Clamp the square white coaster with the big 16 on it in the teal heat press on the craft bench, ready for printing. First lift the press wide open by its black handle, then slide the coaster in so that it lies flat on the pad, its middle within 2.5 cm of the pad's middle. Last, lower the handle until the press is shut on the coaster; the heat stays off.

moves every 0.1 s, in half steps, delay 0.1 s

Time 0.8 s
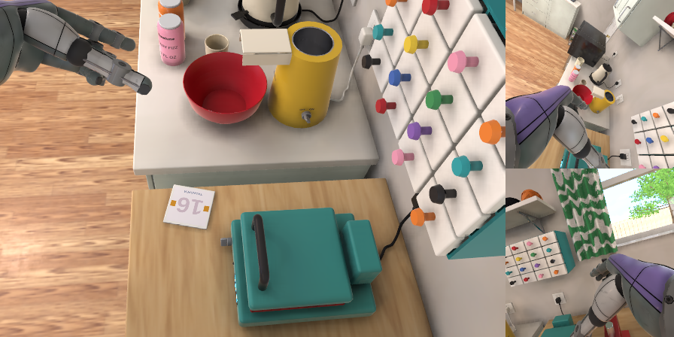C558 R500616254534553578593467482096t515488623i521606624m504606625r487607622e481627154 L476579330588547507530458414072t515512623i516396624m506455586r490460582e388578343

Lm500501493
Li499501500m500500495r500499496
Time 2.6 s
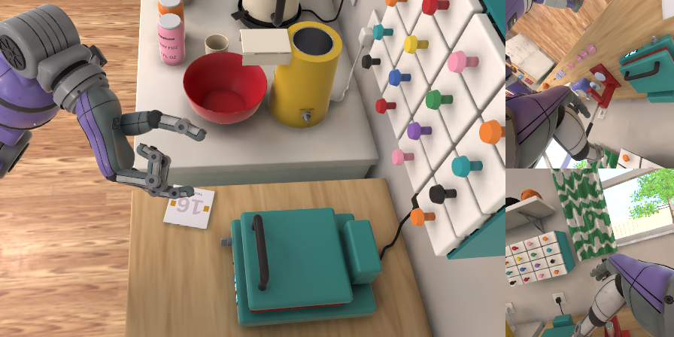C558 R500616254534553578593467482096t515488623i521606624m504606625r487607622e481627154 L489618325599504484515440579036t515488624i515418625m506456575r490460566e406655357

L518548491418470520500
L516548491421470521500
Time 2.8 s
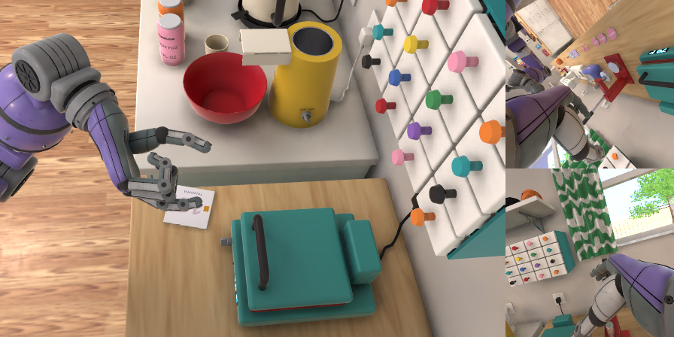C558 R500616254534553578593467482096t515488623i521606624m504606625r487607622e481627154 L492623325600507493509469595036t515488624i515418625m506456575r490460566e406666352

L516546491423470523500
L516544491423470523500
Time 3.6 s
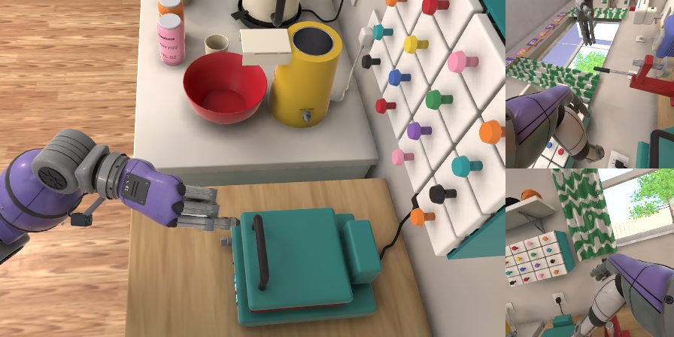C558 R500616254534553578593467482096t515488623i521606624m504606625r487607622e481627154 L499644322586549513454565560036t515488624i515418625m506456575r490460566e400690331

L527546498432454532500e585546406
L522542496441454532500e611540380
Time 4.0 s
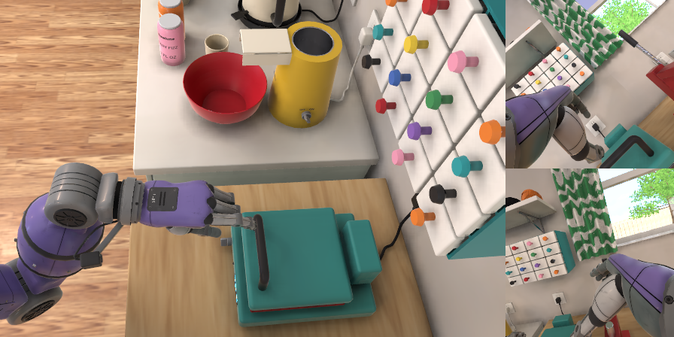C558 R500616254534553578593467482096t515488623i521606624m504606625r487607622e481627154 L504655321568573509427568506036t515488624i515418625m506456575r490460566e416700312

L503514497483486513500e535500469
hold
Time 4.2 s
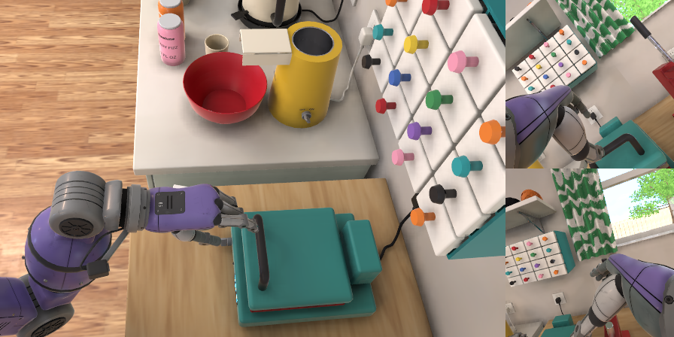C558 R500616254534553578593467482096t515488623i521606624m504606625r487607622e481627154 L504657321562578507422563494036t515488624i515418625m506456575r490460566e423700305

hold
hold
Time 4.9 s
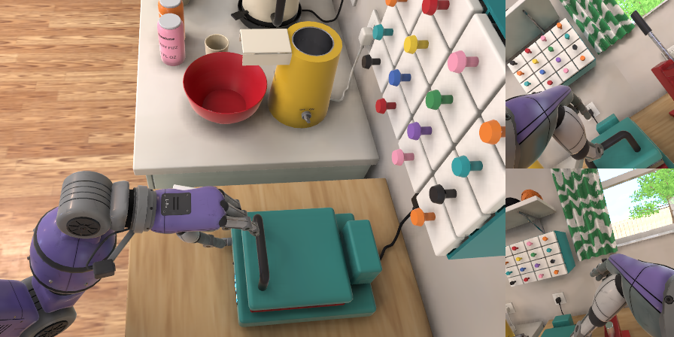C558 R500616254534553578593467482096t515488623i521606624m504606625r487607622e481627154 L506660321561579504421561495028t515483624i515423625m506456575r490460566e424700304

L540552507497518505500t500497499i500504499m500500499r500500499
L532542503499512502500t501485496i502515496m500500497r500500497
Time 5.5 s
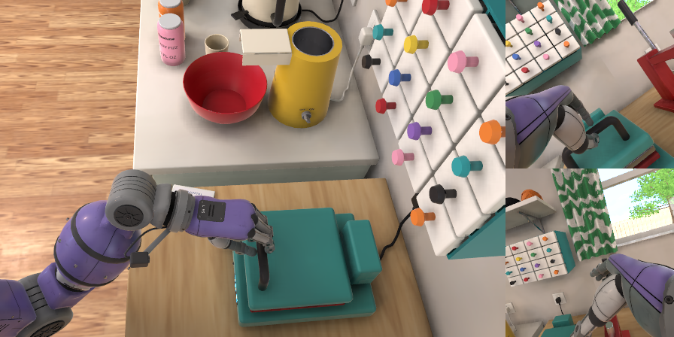C558 R500616254534553578593467482096t515488623i521606624m504606625r487607622e481627154 L516675322558581494419558504007t515469623i516437624m507457573r490460565e423701303

L510512499t499506502i498492503
Lt499510502i498487503r500500502
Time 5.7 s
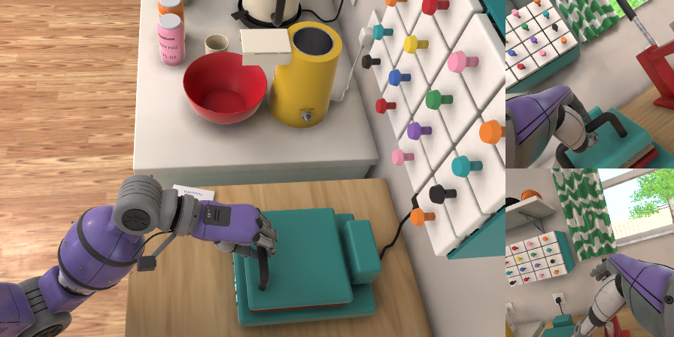C558 R500616254534553578593467482096t515488623i521606624m504606625r487607622e481627154 L518678322558581494419558504000t516465622i517444622m506457572r490460564e422701302

L500500500t500506501i499494502
Li500499500
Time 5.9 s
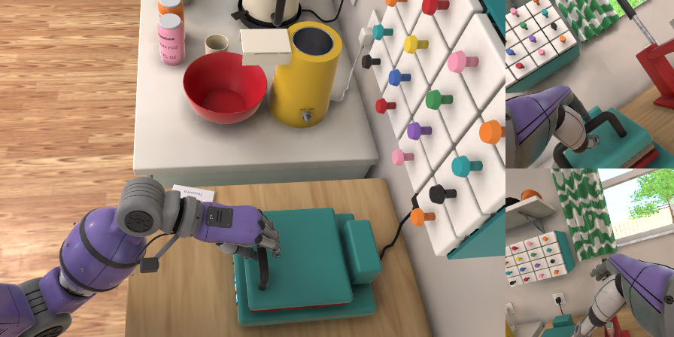C558 R500616254534553578593467482096t515488623i521606624m504606625r487607622e481627154 L519678322558581494419558504011t515472624i515435625m506456574r490460566e422701302

Lt500494500i500504500
L500502500t500493500i500506500
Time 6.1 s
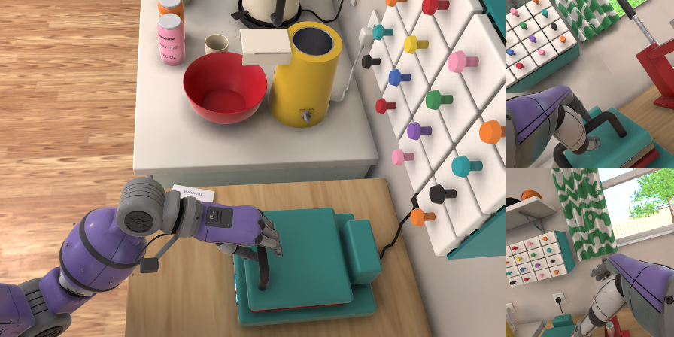C558 R500616254534553578593467482096t515488623i521606624m504606625r487607622e481627154 L519678322558581494419558504014t515474625i515433626m506456574r490460566e422701302

Li500506500
Lt500495500i501506500
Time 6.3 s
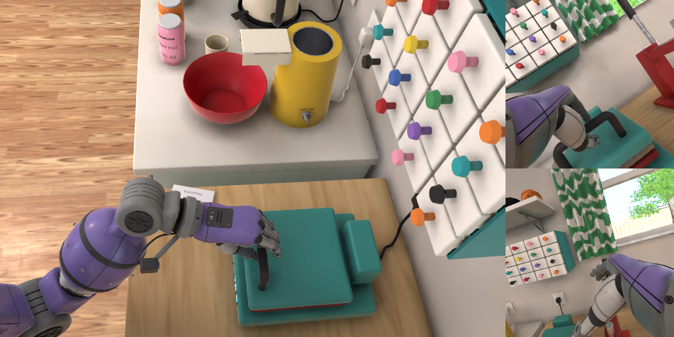C558 R500616254534553578593467482096t515488623i521606624m504606625r487607622e481627154 L519678322558581494419558504007t515468625i515437626m506457574r490460566e422701302

Lt500495500i501506500
L500498500i501506500
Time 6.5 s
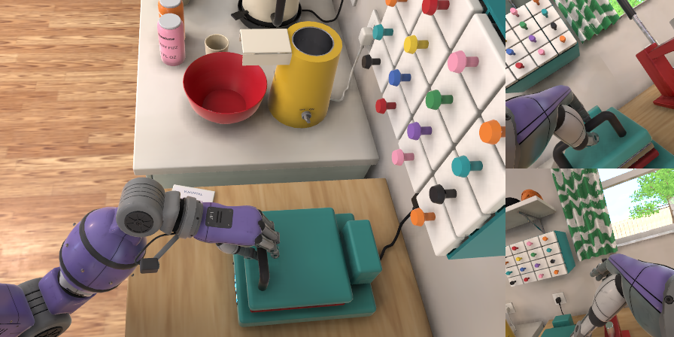C558 R500616254534553578593467482096t515488623i521606624m504606625r487607622e481627154 L519678322558581494419558504003t515466625i516440626m506457574r490460566e422701302

Lt500495500i500506500
Lt500500499i501506500
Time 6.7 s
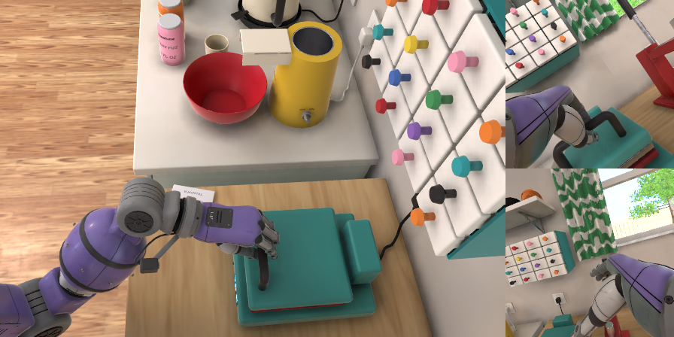C558 R500616254534553578593467482096t515488623i521606624m504606625r487607622e481627154 L519678322558581494419558504000t515464625i516444626m506457574r490460566e422701302

L500500500t500491497i501509497m500500499r500500499
Lt502477490i504522489m500500497r500500497
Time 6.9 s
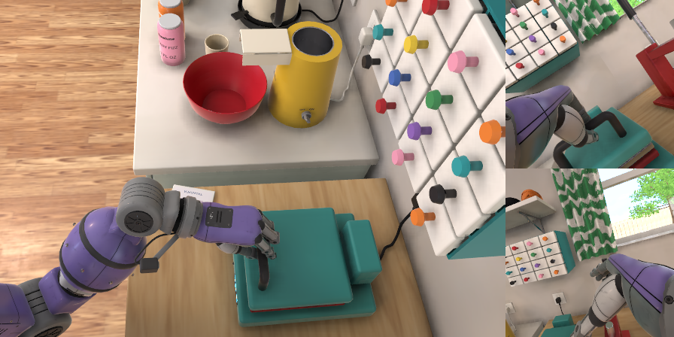C558 R500616254534553578593467482096t515488623i521606624m504606625r487607622e481627154 L519678322558581494419558504000t515465625i516445627m506457574r490460566e422701302

L500500500t504465482i507533479
L500490500t505463481i507533478m500500497r500500497
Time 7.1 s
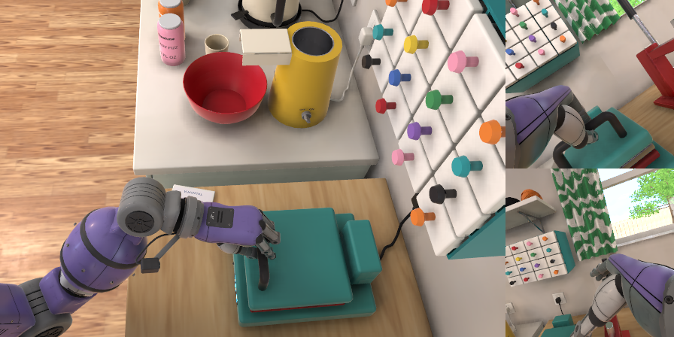C558 R500616254534553578593467482096t515488623i521606624m504606625r487607622e481627154 L519678322558581494419558504000t515463624i517449625m506456572r490460564e423701302

L504476501499500502500i506529481m500500497r500500497
L513452500499500504500i506527483m501500497
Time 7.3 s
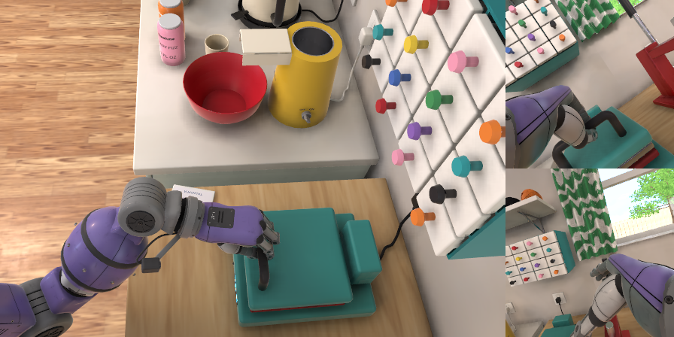C558 R500616254534553578593467482096t515488623i521606624m504606625r487607622e481627154 L519678322557582494418557504000t516462623i517452623m506456571r490460563e423701302

L523430501499500504500i506528482m501500497r500500497
L534418502500500506500m500500497r500499497
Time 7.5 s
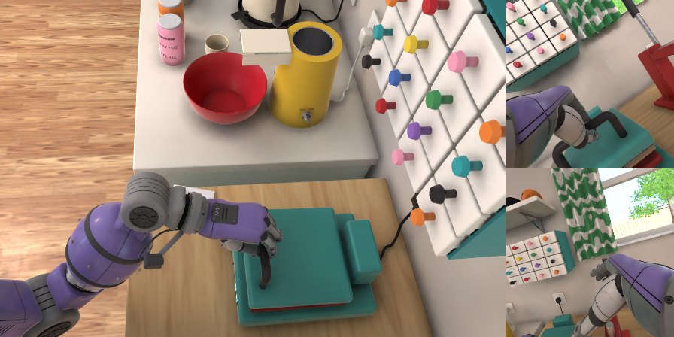C558 R500616254534553578593467482096t515488623i521606624m504606625r487607622e481627154 L520674322555583493417555503000t516463624i518453623m506456569r490460561e426700303

L538426503500500508500e573448541
L541428505500500508500m500500497r500499497
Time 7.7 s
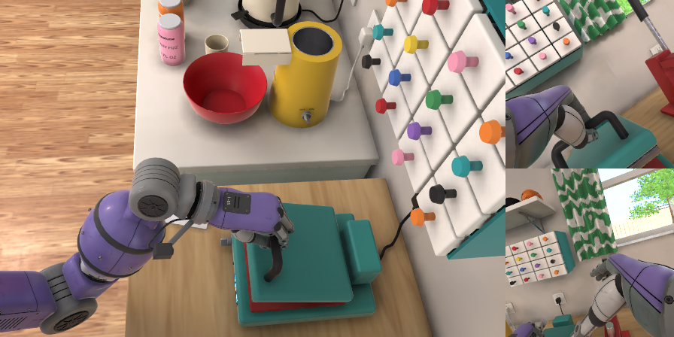C558 R500616254534553578593467482096t515488623i521606624m504606625r487607622e481627154 L524667322552585493415552503000t516462624i518453623m506456567r490459559e434696307

L545432503498500509500m500500497r500499498
L549438504498500509500
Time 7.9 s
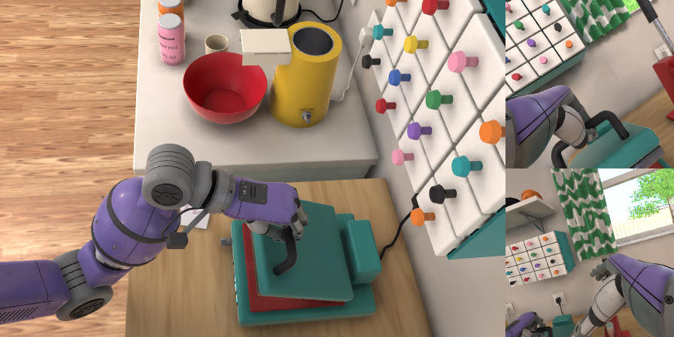C558 R500616254534553578593467482096t515488623i521606624m504606625r487607622e481627154 L529660323549587493413549503000t516462623i518452623m506456566r490459557e441690311

L552444506500500508500m500499498r500499499
L556448506500500508500r500499499
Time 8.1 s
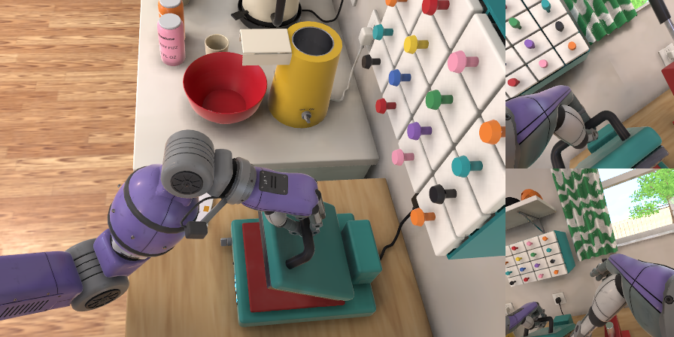C558 R500616254534553578593467482096t515488623i521606624m504606625r487607622e481627154 L535656323545589492411546503000t516462624i518453623m506456564r490458557e448684313

L560452505500500506500m500499499
L558460506500500506500
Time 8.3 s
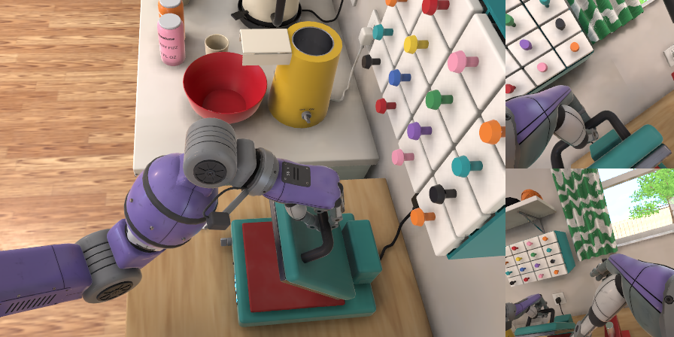C558 R500616254534553578593467482096t515488623i521606624m504606625r487607622e481627154 L541652324542590492409542503000t516462624i518452623m506455563r490457556e454677315

L554466505500500506500
L543472504
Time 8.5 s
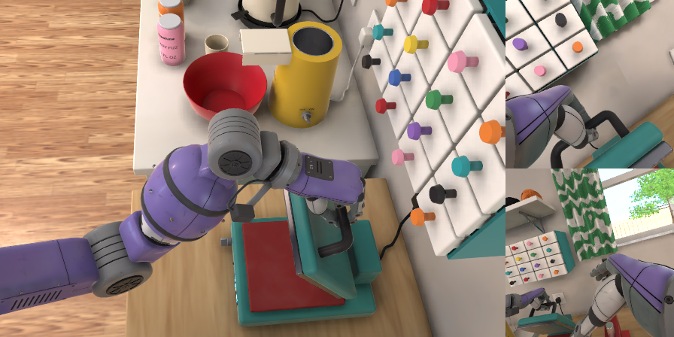C558 R500616254534553578593467482096t515488623i521606624m504606625r487607622e481627154 L547649325539592492408539503000t516462624i518453623m506455563r490457556e459671315

L528478502500500500500
L513482500500500500500
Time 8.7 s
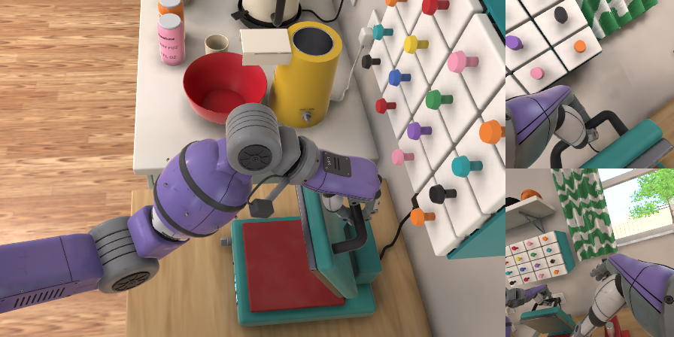C558 R500616254534553578593467482096t515488623i521606624m504606625r487607622e481627154 L551648325538592492408538503000t516462624i518453623m506455563r490457556e462666315

hold
hold
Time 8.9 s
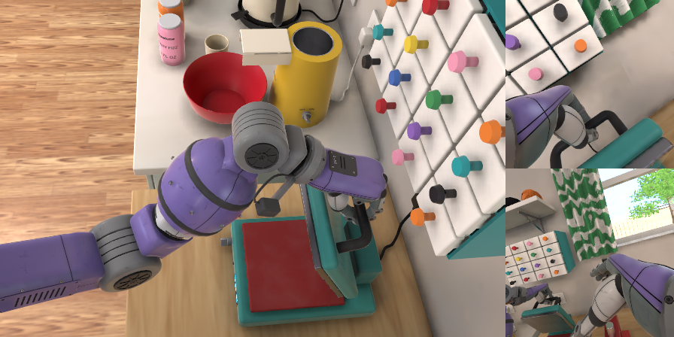C558 R500616254534553578593467482096t515488623i521606624m504606625r487607622e481627154 L552648325537593492407537503000t516462624i518453623m506455563r490457556e463665315

L498496499t502472488i504521488
L496498499t500490497i501508497
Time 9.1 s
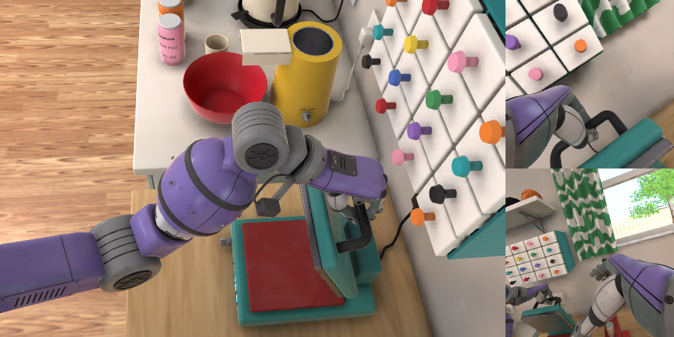C558 R500616254534553578593467482096t515488623i521606624m504606625r487607622e481627154 L552648325537592492407537503000t516462624i518453623m506455563r490457556e463665315

Lt500501500i500499500
Lt500502500
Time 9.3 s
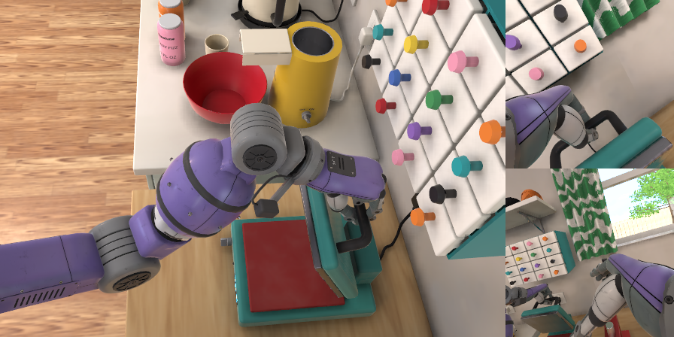C558 R500616254534553578593467482096t515488623i521606624m504606625r487607622e481627154 L552648325538592492408538503000t516463624i517451624m506455563r490457556e463665315

Lt500502500i500499499
L496500499500500500500t500502499i500499499
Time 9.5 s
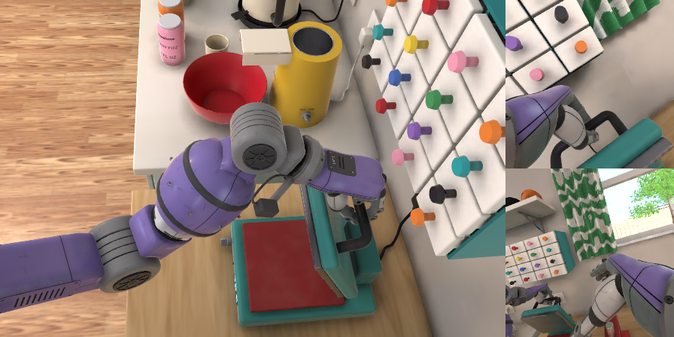C558 R500616254534553578593467482096t515488623i521606624m504606625r487607622e481627154 L552647325538592492408539503000t516465624i517450624m506455563r490457556e463665315

Lt500505500i499494500m500500502r500501502
L498498499t500511500i498484501m500499504r500501505
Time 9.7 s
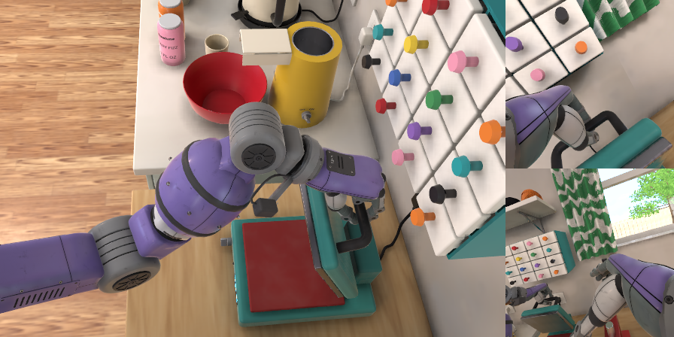C558 R500616254534553578593467482096t515488623i521606624m504606625r487607622e481627154 L552647325538592492408539503000t516466624i517448623m506455563r490457556e463665315

L494484500499502498500t499515501i498475501m500500505r500501505
L487468500501500496500t500518500i499476501m500501507r500501505
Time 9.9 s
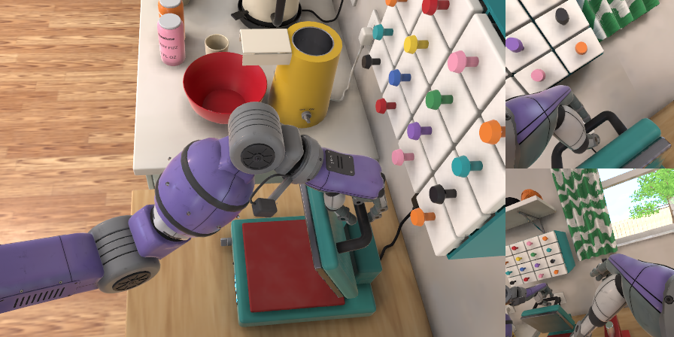C558 R500616254534553578593467482096t515488623i521606624m504606625r487607622e481627154 L551647325539592492408539503010t516472624i516439624m506455566r490458559e463665315

L475452499501500489500t500516500i500482501m500501504r500501505
L462444499501500481500t500511500m500501505r500501505
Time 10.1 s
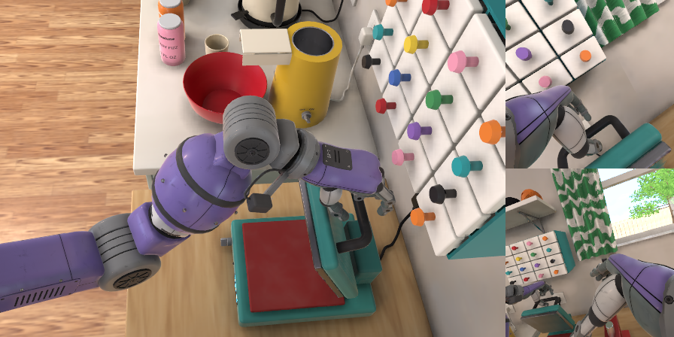C558 R500616254534553578593467482096t515488623i521606624m504606625r487607622e481627154 L550643325541591492409541503029t515483624i515423625m506456570r490459562e463664315

L445446497503502474500
L431456493507506475500m500501503
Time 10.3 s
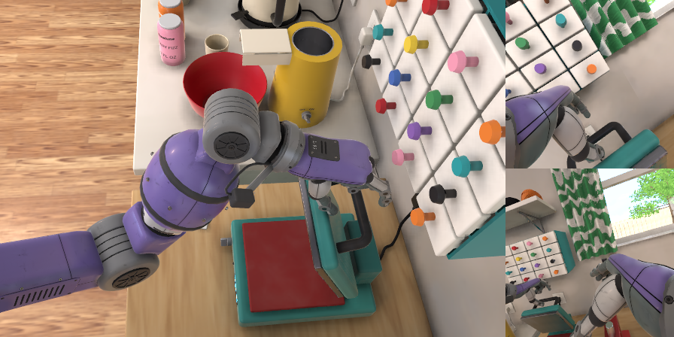C558 R500616254534553578593467482096t515488623i521606624m504606625r487607622e481627154 L545636325549587493413549503038t515490624i515417625m506456572r490460565e462665316

L417474493514522483500
L405492495522536491500m500500501
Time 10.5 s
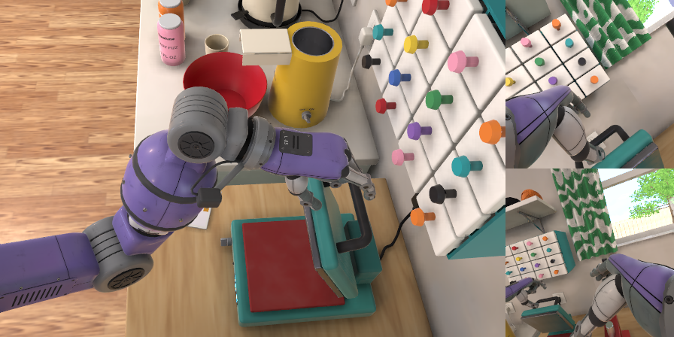C558 R500616254534553578593467482096t515488623i521606624m504606625r487607622e481627154 L538632324556583494418556508039t515491624i515416625m506457574r490460566e459669317

L397514503528544496500
L396532514530548497500
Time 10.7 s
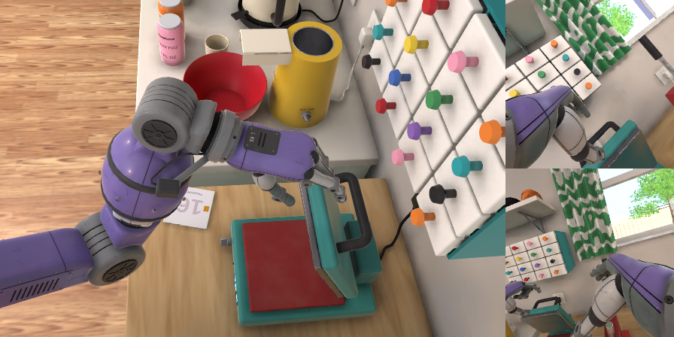C558 R500616254534553578593467482096t515488623i521606624m504606625r487607622e481627154 L527631323558582494422557525040t515491624i515416625m506457574r490460566e455672320

L409554531529548498500
L424572547529546498500e419528551
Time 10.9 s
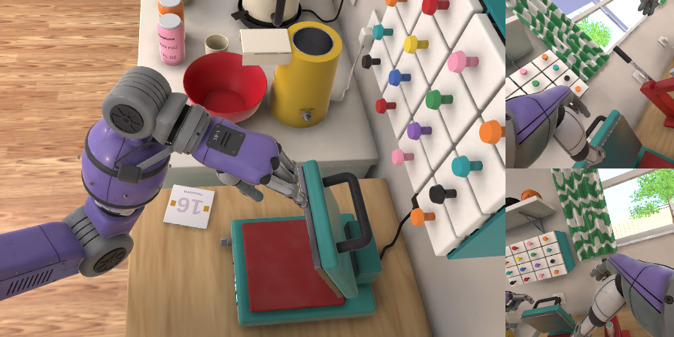C558 R500616254534553578593467482096t515488623i521606624m504606625r487607622e481627154 L516636325558581493429554545040t515491624i515416625m506457574r490460566e449675325

L436582559527544498500e400518563
L437586562527544500500e390508566
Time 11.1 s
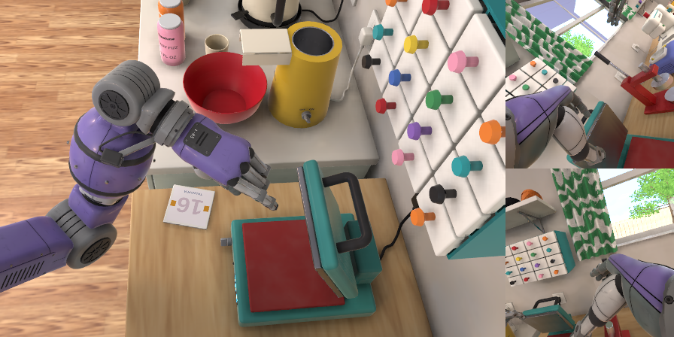C558 R500616254534553578593467482096t515488623i521606624m504606625r487607622e481627154 L508644331558581493438549561040t515491624i515416625m506456574r490460566e441678329

L441584561527544498500e403498552
L443586561529544498500e412492543
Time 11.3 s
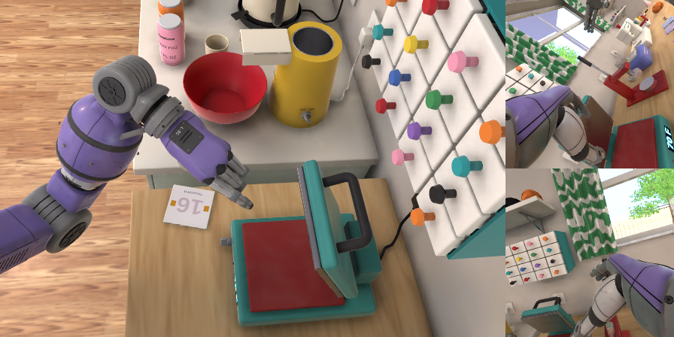C558 R500616254534553578593467482096t515488623i521606624m504606625r487607622e481627154 L502653337557582492449542575040t515491624i515416625m506456574r490460566e429679336

L443586561529542498500e414482542
L441588561529542498500e415470544
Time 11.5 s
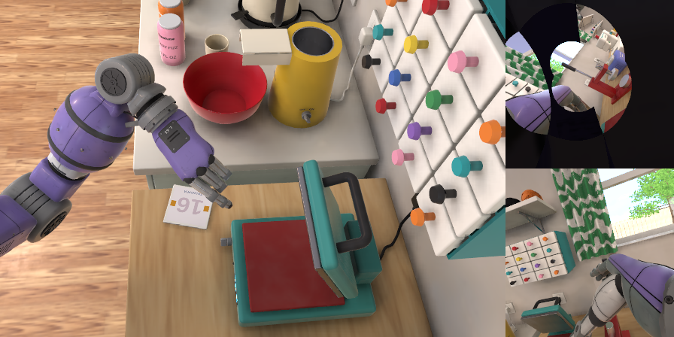C558 R500616254534553578593467482096t515488623i521606624m504606625r487607622e481627154 L495662344556582491463534586040t515491624i515416625m506456574r490460566e419679341

L444586558528542496500e425462541
L449592553528544496500e435458536
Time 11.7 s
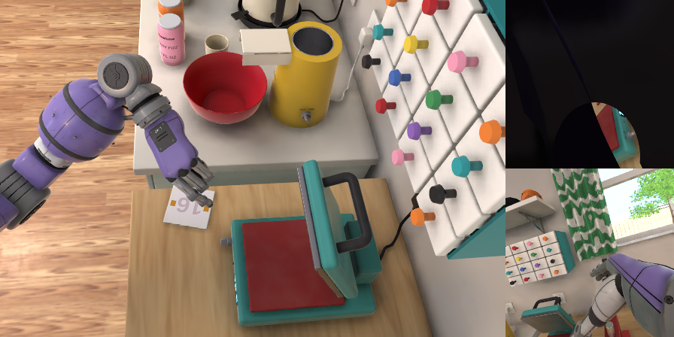C558 R500616254534553578593467482096t515488623i521606624m504606625r487607622e481627154 L489672350556582491478525594040t515491624i515416625m506456574r490460566e410676345

L459598539529542498500e454462528
L472596525527540498500e473474516
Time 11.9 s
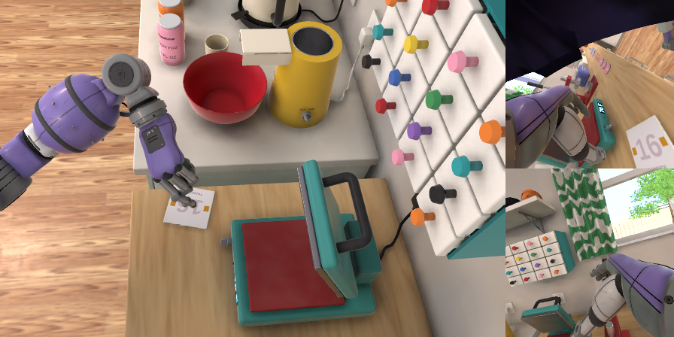C558 R500616254534553578593467482096t515488623i521606624m504606625r487607622e481627154 L484682355556582490494516599040t515491624i515416625m506456574r490460566e403672349

L483578511520530498500
L491554505514520498500
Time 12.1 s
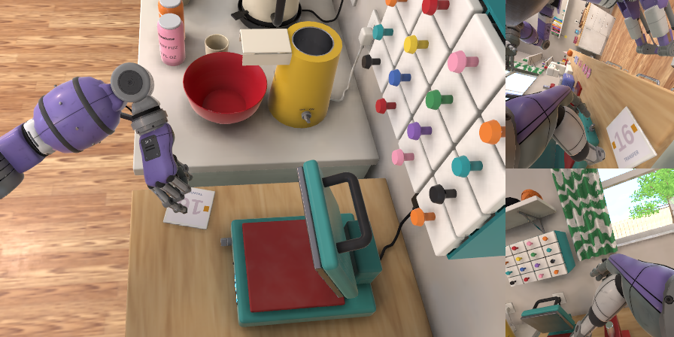C558 R500616254534553578593467482096t515488623i521606624m504606625r487607622e481627154 L481692357555583490508507599040t515491624i515416625m506456574r490460566e400669351

L498526501508510500500
hold
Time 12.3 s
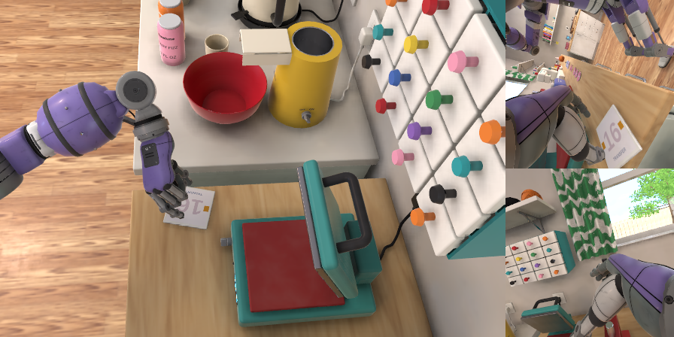C558 R500616254534553578593467482096t515488623i521606624m504606625r487607622e481627154 L480697358555583490514503599040t515491624i515416625m506456574r490460566e399669351

hold
hold
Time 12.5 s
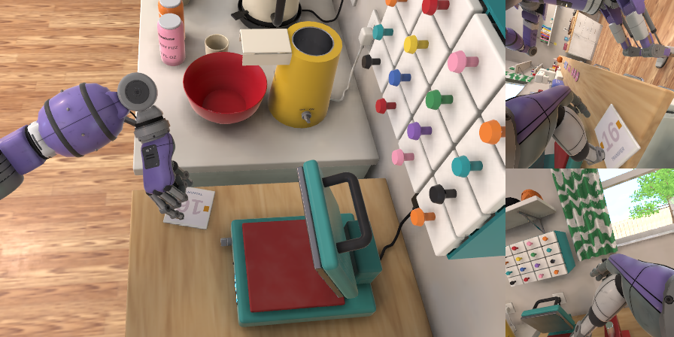C558 R500616254534553578593467482096t515488623i521606624m504606625r487607622e481627154 L480697358555583490514502599040t515491624i515416625m506456574r490460566e400669351

L508504500
L521508500
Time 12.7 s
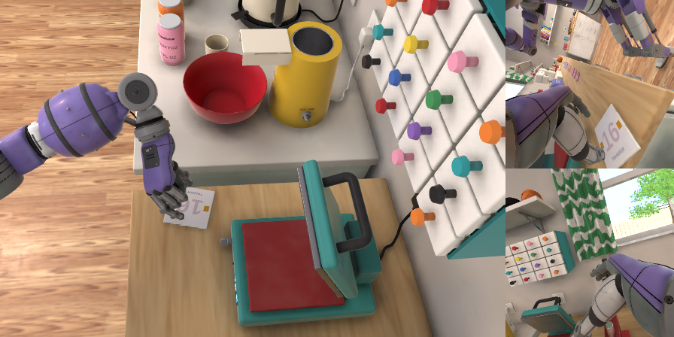C558 R500616254534553578593467482096t515488623i521606624m504606625r487607622e481627154 L480697358555583490514502599040t515491624i515416625m506456574r490460566e400669351

L537514499
L552518499
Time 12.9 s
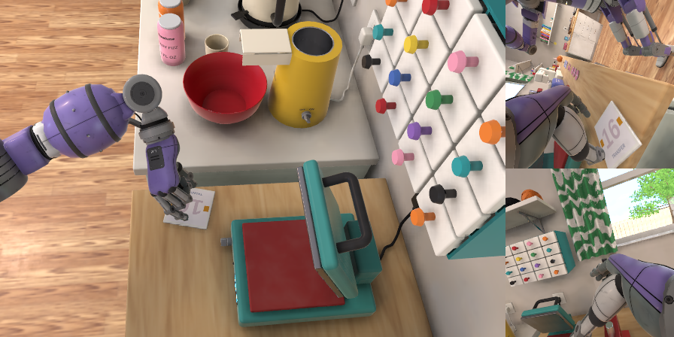C558 R500616254534553578593467482096t515488623i521606624m504606625r487607622e481627154 L483699358555583490514502599040t515491624i515416625m506456574r490460566e401669351

L556522498
L554522499
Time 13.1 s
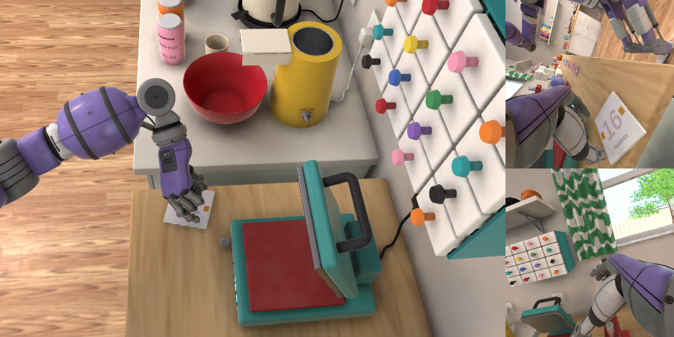C558 R500616254534553578593467482096t515488623i521606624m504606625r487607622e481627154 L489701358555583490514502599040t515491624i515416625m506456574r490460566e406668351

L537524499
L516524499
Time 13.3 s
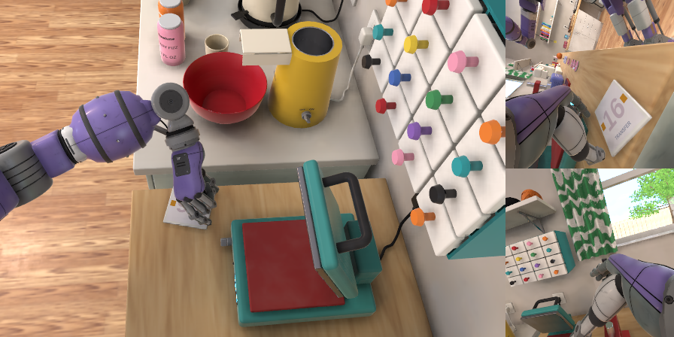C558 R500616254534553578593467482096t515488623i521606624m504606625r487607622e481627154 L495703357555583490514502599040t515491624i515416625m506456574r490460566e412668350

L488518501500498500500
L468508503500494500500
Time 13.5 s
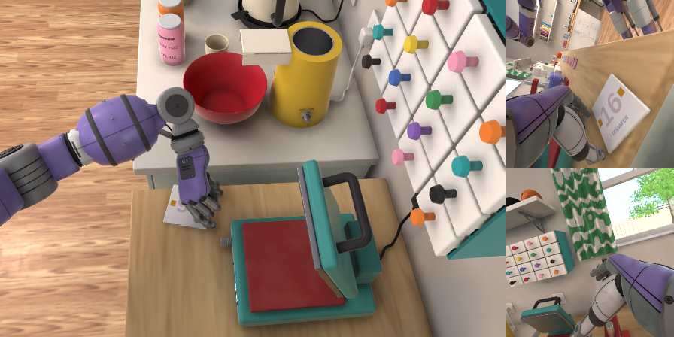C558 R500616254534553578593467482096t515488623i521606624m504606625r487607622e481627154 L496706357555583490514502599040t515491624i515416625m506456574r490460566e415669349

L456504505500490500500e444512500
L453502503500488500500e441514497
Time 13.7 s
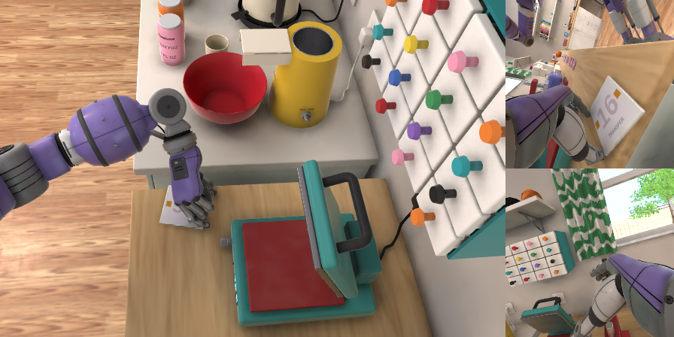C558 R500616254534553578593467482096t515488623i521606624m504606625r487607622e481627154 L491706358555583492511502599040t514491624i515416625m506456574r490460566e411669350

L452502502500488500500
L454500499500486500500
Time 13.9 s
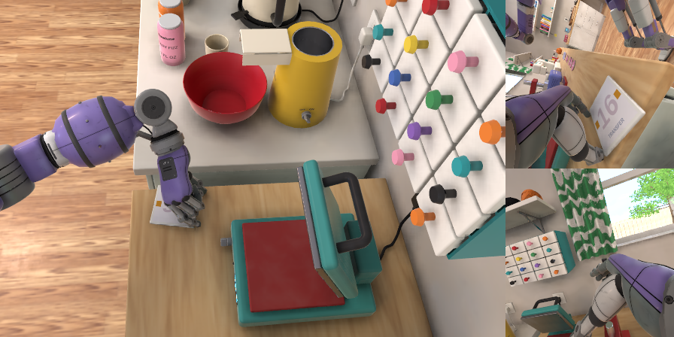C558 R500616254534553578593467482096t515488623i521606624m504606625r487607622e481627154 L486706358556583495507502600040t514491624i515416625m506456574r490460566e404671349

L454500499500488500500t502499500
L451500498498488501500t502499500
